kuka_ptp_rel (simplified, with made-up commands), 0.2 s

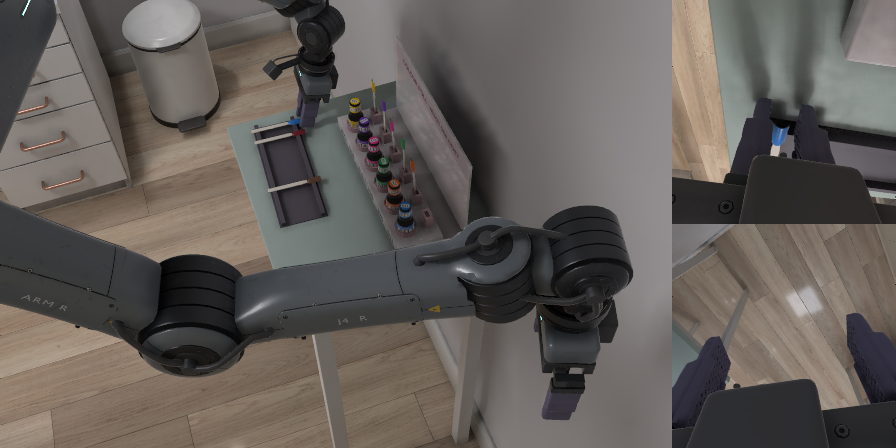R joints 41 -4 -6 62 2 -103 5, 640 -178 356, 0 0 -100, 0 -100 0, 94. L joints 12 33 3 28 -52 -47 42, 271 537 23, -23 -8 -97, 32 -95 0, 21. Torso joints 786. Base. Camera 492 -605 1162, -10 60 -79, 100 7 -7

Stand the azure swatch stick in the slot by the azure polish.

L: PTP_REL {A1 0.84, A2 -0.26, A3 -0.26, A4 -1.81, A5 1.31, A6 0.46, A7 -1.56}
